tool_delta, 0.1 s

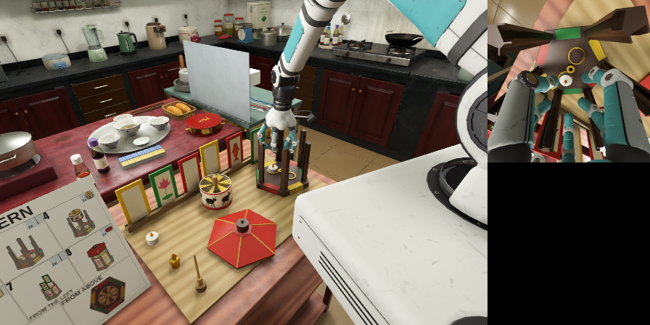R 106 490 819, -4 100 3, -87 -2 -50, 54, tips 0 -39 147, 44 -15 147, 14 20 147, -25 34 147, -39 -12 147. Base. Camera 642, -2 56 83, 100 3 0

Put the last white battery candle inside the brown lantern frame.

R497504453500501500501t500500500i500500500m501500500r501500500l500500500
